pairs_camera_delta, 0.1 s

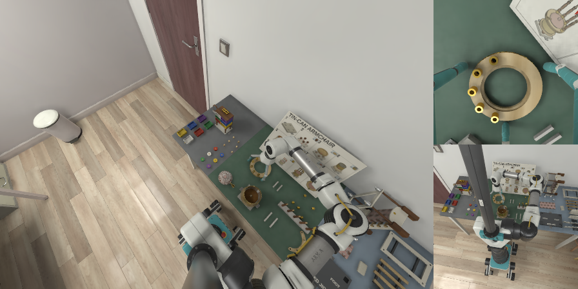R 281 143 999, 1 44 90, 86 46 -23, 154, tips 0 -84 199, 72 42 200, -72 42 199. Base. Camera 1773, 0 -45 -89

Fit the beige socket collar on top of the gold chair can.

position x=+0 y=+0 z=+0 grip=-3 thumb thumb_x=+0 thumb_y=+3 thumb_z=+0 index index_x=-1 index_y=-1 index_z=+0 middle middle_x=+3 middle_y=-2 middle_z=+0 | base forward=+0 left=+0 turn_left=+0.0
